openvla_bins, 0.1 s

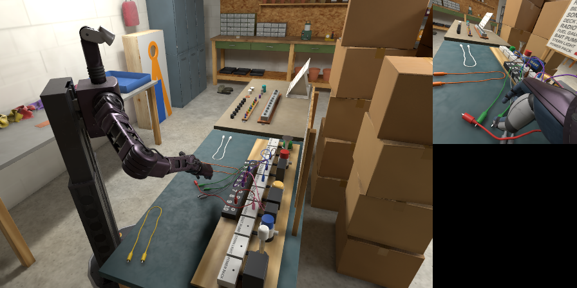R -63 151 1238, -16 61 78, 90 -24 37, 18, tips 13 18 104, 13 60 106, 5 36 63, -8 34 55, -18 33 50. Base. Camera 838, -2 -87 -50

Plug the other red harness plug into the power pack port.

124 130 133 139 127 135 57 128 128 128 128 128 128 128 128 128 128 128 128 128 128 128 128 128 128
